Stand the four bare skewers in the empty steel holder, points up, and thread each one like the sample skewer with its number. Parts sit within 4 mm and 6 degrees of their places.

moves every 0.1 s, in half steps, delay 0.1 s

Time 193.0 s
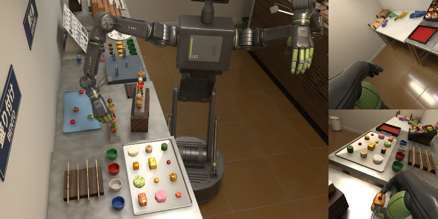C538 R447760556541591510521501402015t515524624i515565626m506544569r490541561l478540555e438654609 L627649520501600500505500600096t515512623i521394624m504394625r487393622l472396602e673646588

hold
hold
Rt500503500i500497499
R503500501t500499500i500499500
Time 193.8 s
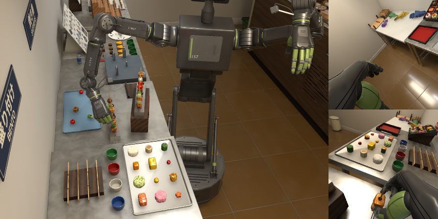C538 R447760556541591509521500402019t515521625i515567626m506544569r490541561l478540555e438654609 L627649520501600500505500600096t515512623i521394624m504394625r487393622l472396602e673646588

R435478506500516500500t500494500m500500502r500500503
R422490519500532500500i500504500m500500504l500500502e490504521
R423506535499544498500r500500502
R428516544500552500500i500499500r500500502l500500502
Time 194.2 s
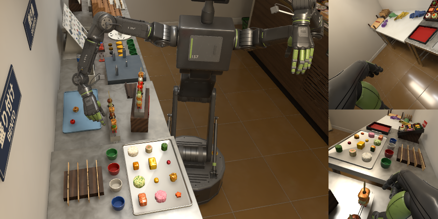C538 R433757557542591504510500400036t515512625i515582625m506544572r490541563l478540557e437654612 L627649520501600500505500600096t515512623i521394624m504394625r487393622l472396602e673646588

R434522549500556500500m500500501
R434524549498556501500r500499501
R436524548498556501500r500499501l501499501
R436522548501556502500e489512543
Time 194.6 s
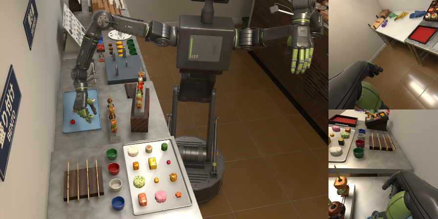C538 R418761566541590487470500405035t515512625i515581625m506543574r490541565l478540559e433657624 L627649520501600500505500600096t515512623i521394624m504394625r487393622l472396602e673646588

R435522546501558502500e492512536
R436522545500558500500
R438522547500556500500
R436520545499554503500
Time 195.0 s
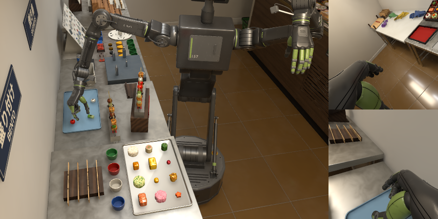C538 R404767575532590472433500425035t515512625i515581625m506543574r490540566l479539560e431660633 L627649520501600500505500600096t515512623i521394624m504394625r487393622l472396602e673646588

R447518539499546503500
R460514530500536500500
R477506517500520500500
hold
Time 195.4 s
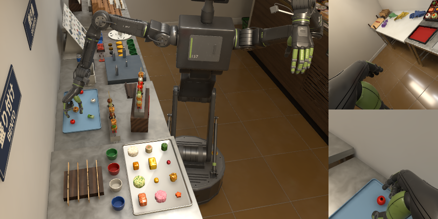C538 R392772583521591463412501452035t515512625i515581625m506543574r490540566l479539560e430663636 L627649520501600500505500600096t515512623i521394624m504394625r487393622l472396602e673646588

hold
hold
hold
hold
R498510497t501505500i500495500
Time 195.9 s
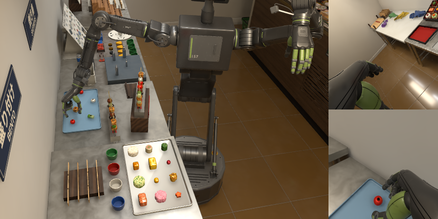C538 R391772583520591463411500454035t515512625i515581625m506543574r490540566l479539560e430663636 L627649520501600500505500600096t515512623i521394624m504394625r487393622l472396602e673646588

R495524492
R495536492t500504500i500495500
R497536495t500504500i500495500
R499530498t500504500i500495500
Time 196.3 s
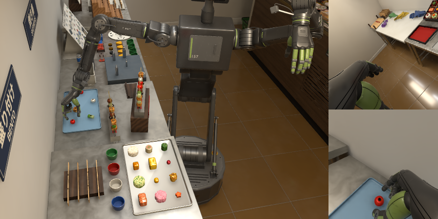C538 R390777581520591463411500454028t515517625i515576625m506543574r490540566l479539560e429669637 L627649520501600500505500600096t515512623i521394624m504394625r487393622l472396602e673646588

R501520502t500504500i500495500
R501508502t500505500i500495500
Rt500505500i500495500
Rt500505500i500495500
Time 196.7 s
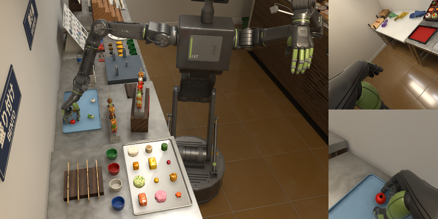C538 R389782581520591463411500454020t515522625i515570625m506543574r490540566l479539560e428675638 L627649520501600500505500600096t515512623i521394624m504394625r487393622l472396602e673646588

Rt500505500i500495500
Rt500505500i500495500
R501496502t500505500i500495500
R501494502t500503499i500497499
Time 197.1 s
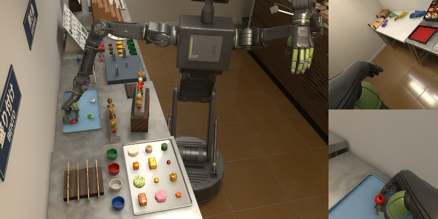C538 R389782581520591463411500454012t516527625i515565626m506543574r490540566l479539560e428675638 L627649520501600500505500600096t515512623i521394624m504394625r487393622l472396602e673646588

Rt500505498i500496498m500500498r500501498l500500498
R504492502t500507498i501493498m500500497r500500497l500500497
R504488502m500500497
R504468502m500500497r500500497l500501498
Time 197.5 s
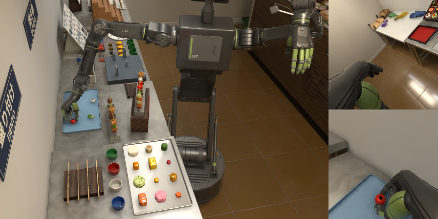C538 R389781581520591463411500454011t515528624i515564625m506544572r490540564l479539558e428674638 L627649520501600500505500600096t515512623i521394624m504394625r487393622l472396602e673646588

R508448502500494500500
R525434503500478500500
R546432506500464500500
R559438507500452500500e517438482
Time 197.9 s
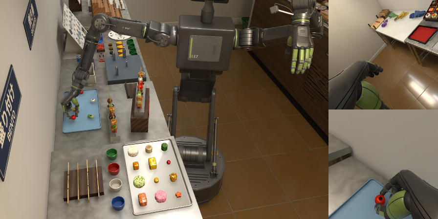C538 R391772581522591464415500448010t515528624i516563625m506544570r491540562l479540556e429665637 L627649520501600500505500600096t515512623i521394624m504394625r487393622l472396602e673646588

R565444508500446500500e519444474
R568450509502444499500
R568450506502444499500
R568448506501444497500
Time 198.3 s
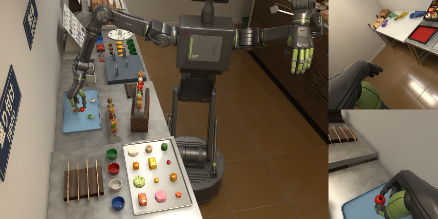C538 R404760583533591474439500421010t515528624i516563625m506544569r491540561l479540556e433652633 L627649520501600500505500600096t515512623i521394624m504394625r487393622l472396602e673646588

R569448508499444498500
R569448508499444498500
R566448507500444500500
R566448507502444499500
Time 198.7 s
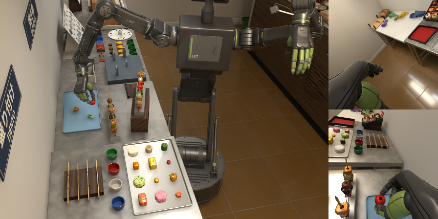C538 R419750585541591489475500403010t515529624i516563625m506544569r491540561l479540556e438644628 L627649520501600500505500600096t515512623i521394624m504394625r487393622l472396602e673646588

R565450506502446499500e528464470
R555456505499456498500e526470474
R543466504499466498500
R524480504499480498500
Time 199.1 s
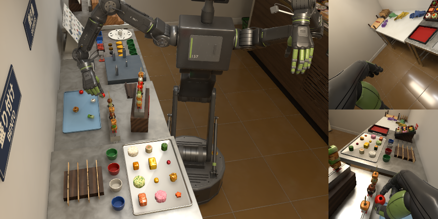C538 R432740586542591506513501401010t515529624i516563625m506544569r491540561l479540556e444636623 L627649520501600500505500600096t515512623i521394624m504394625r487393622l472396602e673646588

hold
hold
hold
hold
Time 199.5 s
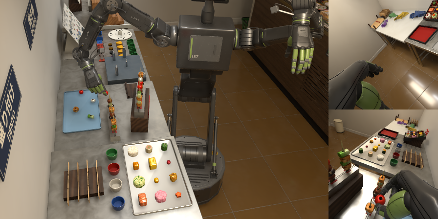C538 R435737587541591509521500402010t515529624i516563625m506544569r491540561l479540556e445634622 L627649520501600500505500600096t515512623i521394624m504394625r487393622l472396602e673646588

hold
R526502500
R545506500
R536508501
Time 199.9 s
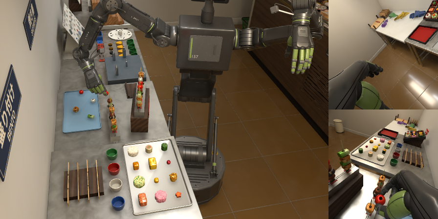C538 R436738586542590509521500402010t515529624i516563625m506544569r491540561l479540556e445634622 L627649520501600500505500600096t515512623i521394624m504394625r487393622l472396602e673646588

R513512501
R501522502
R499532503
R501538502t502506499i500495499m500500499r499501499l500500499
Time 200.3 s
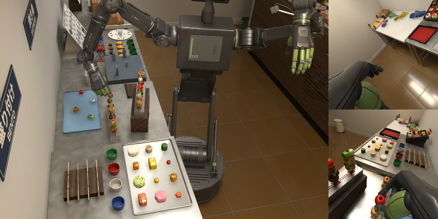C538 R441741586542590509521500402010t515529624i516563625m506544569r491540561l479540556e445635622 L628649520500600500505500600096t515512623i521394624m504394625r487393622l472396602e673646588

R501544502
R501552502
R501556502
R501544502
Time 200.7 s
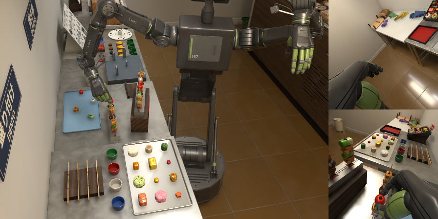C538 R441751586542590509521500402010t516529624i515563626m506544569r490541561l478540555e439643623 L627649520501600500505500600096t515512623i521394624m504394625r487393622l472396602e673646588

R502528503
hold
R501500502t499505499
hold
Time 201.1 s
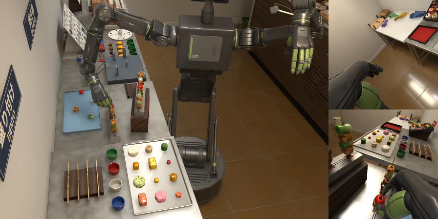C538 R441759586542590509521500402010t517529624i515563626m506544569r490541561l478540555e436649624 L627649520501600500505500600096t515512623i521394624m504394625r487393622l472396602e673646588

hold
hold
R503500501t500504499i500496499
Rt500501500i500499500
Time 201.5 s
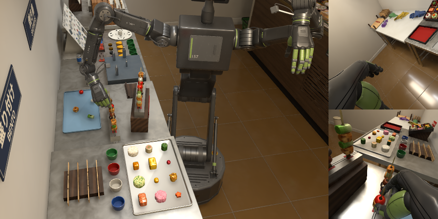C538 R441759586542590509521500402010t516529625i515563626m506544569r490541561l478540555e436649624 L627649520501600500505500600096t515512623i521394624m504394625r487393622l472396602e673646588

Rt500499500i500501500
R498496504t500497500i500504500
R480488499t500495500i500507500
R461478494t500483499i500518499m500500502r500500502l500500502
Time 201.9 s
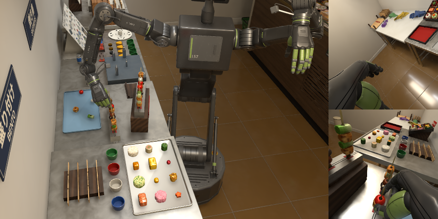C538 R441759586542590509521500402013t516527625i515565626m506544569r490541561l478540555e436649624 L627649520501600500505500600096t515512623i521394624m504394625r487393622l472396602e673646588

R441478500500506500500t500486500i500515500m500499503r500499503e501502490
R427486511500516500500m500500504r500498503
R421506529500526500500m500500503r500499503l500500502
R422524545498534501500m500500502
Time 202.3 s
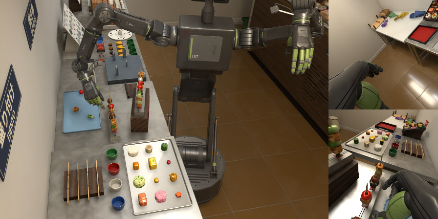C538 R429755586542590507516500401035t516512625i515582626m506543572r490540563l478540557e436649623 L627649520501600500505500600096t515512623i521394624m504394625r487393622l472396602e673646588

R422532552498540501500l501500501
R422532552500540500500m500500501l501500501
R424532551501540502500r500500501
R424532548501540502500l500499501
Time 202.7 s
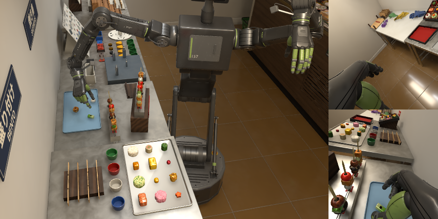C538 R411761596543590495489500401036t515511625i515582626m506543574r490540565l478540559e431658630 L627649520501600500505500600096t515512623i521394624m504394625r487393622l472396602e673646588

R425532550501540502500
R427530549500538500500
R440524540498530501500
R457518530499522503500
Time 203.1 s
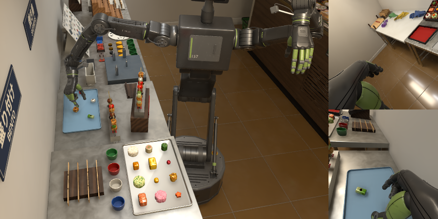C538 R395769605540590484461501408036t516511625i515582626m506543574r490540566l478539560e429669635 L627649520501600500505500600096t515512623i521394624m504394625r487393622l472396602e673646588

R477508517501514502500
Rl501500500
hold
hold
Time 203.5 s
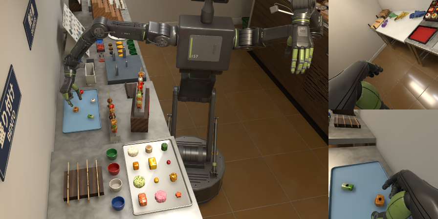C538 R388772609537590479451500413036t516511625i515582626m506543574r490540566l478539560e428673637 L627649520501600500505500600096t515512623i521394624m504394625r487393622l472396602e673646588

R500512496500504500500t500504500i500496500
R496526490500508500500
R496536490500508500500t500504500i500495500
R496536493499506503500t500504500i500495500
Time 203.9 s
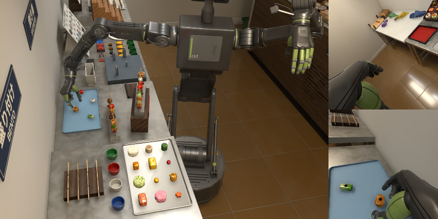C538 R388775608537590478448501414032t516514625i515579626m506543574r490540566l479539560e428675638 L627649520501600500505500600096t515512623i521394624m504394625r487393622l472396602e673646588

R500530496t500504500i500494500
R502520499500502500500t500504500i500494500
R503510501t499504500i499494500
Rt499505500i499494500
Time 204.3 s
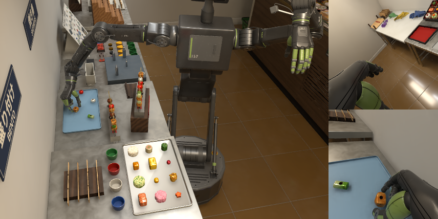C538 R387782607536591477446500416025t516518625i515572626m506543574r490540566l479539560e428681640 L627649520501600500505500600096t515512623i521394624m504394625r487393622l472396602e673646588

Rt499505500i500493500
Rt500505500i501493500
Rt500502500
R501496502t501505499i501494498m500500499r500501499l500500499
